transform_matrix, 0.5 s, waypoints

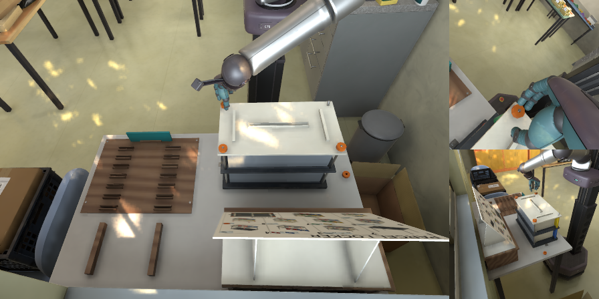R 362 -181 290, 0 0 -100, -95 -31 0, 36, tips 14 21 124, 24 72 125, 7 72 125, -10 40 66, -22 39 59. Base. Camera 999 -123 917, -57 -6 -82, -3 100 -6
matrix: 0.308 -0.951 0.002 0.362 -0.951 -0.308 0.004 -0.181 -0.003 -0.003 -1.000 0.290; gripper: 0.036; thumb: 0.014 0.021 0.124; index: 0.024 0.072 0.125; middle: 0.007 0.072 0.125; ring: -0.010 0.040 0.066; little: -0.022 0.039 0.059
base: 0.000 0.000 0.000

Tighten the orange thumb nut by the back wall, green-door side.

matrix: 0.952 -0.306 -0.002 0.399 -0.306 -0.952 -0.001 -0.181 -0.002 0.002 -1.000 0.293; index: 0.024 0.073 0.125; little: -0.021 0.039 0.059
